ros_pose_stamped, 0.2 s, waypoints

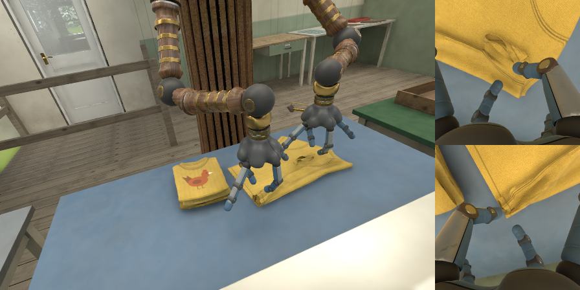R 625 -174 87, 0 1 -100, 92 39 1, 34, tips 0 -27 179, 146 0 158, 0 27 179, -146 0 157. L 541 118 81, 0 0 -100, -99 17 0, 34, tips 0 27 179, 146 0 157, 0 -27 179, -145 0 158. Base. Camera 1093 -437 586, -81 24 -54, 35 93 -11
right_pose: {position: {x: 0.6250, y: -0.1742, z: 0.0869}, orientation: {x: 0.552, y: 0.834, z: 0.003, w: 0.000}}
right_gripper: {position: 0.0336}
right_thumb: {thumb_x: 0.0000, thumb_y: -0.0266, thumb_z: 0.1788}
right_index: {index_x: 0.1455, index_y: 0.0000, index_z: 0.1576}
right_middle: {middle_x: 0.0002, middle_y: 0.0266, middle_z: 0.1786}
right_ring: {ring_x: -0.1463, ring_y: 0.0000, ring_z: 0.1573}
left_pose: {position: {x: 0.5409, y: 0.1182, z: 0.0810}, orientation: {x: 0.644, y: -0.765, z: 0.000, w: 0.002}}
left_gripper: {position: 0.0342}
left_thumb: {thumb_x: 0.0000, thumb_y: 0.0267, thumb_z: 0.1787}
left_index: {index_x: 0.1458, index_y: 0.0000, index_z: 0.1575}
left_middle: {middle_x: -0.0004, middle_y: -0.0271, middle_z: 0.1788}
left_ring: {ring_x: -0.1455, ring_y: 0.0000, ring_z: 0.1578}
base: {forward: 0.0000, left: 0.0000, turn_left: 0.000}

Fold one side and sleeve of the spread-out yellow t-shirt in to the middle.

right_pose: {position: {x: 0.6199, y: -0.1785, z: 0.0866}, orientation: {x: 0.598, y: 0.802, z: 0.003, w: 0.000}}
right_gripper: {position: 0.0342}
right_thumb: {thumb_x: 0.0000, thumb_y: -0.0267, thumb_z: 0.1788}
right_index: {index_x: 0.1460, index_y: 0.0000, index_z: 0.1572}
right_middle: {middle_x: 0.0002, middle_y: 0.0272, middle_z: 0.1787}
right_ring: {ring_x: -0.1463, ring_y: 0.0000, ring_z: 0.1575}
left_pose: {position: {x: 0.5369, y: 0.1197, z: 0.0823}, orientation: {x: 0.695, y: -0.719, z: 0.000, w: 0.003}}
left_gripper: {position: 0.0343}
left_index: {index_x: 0.1463, index_y: 0.0000, index_z: 0.1571}
left_middle: {middle_x: -0.0003, middle_y: -0.0272, middle_z: 0.1788}
left_ring: {ring_x: -0.1458, ring_y: 0.0000, ring_z: 0.1575}
base: {forward: -0.0001, left: -0.0006, turn_left: 0.000}
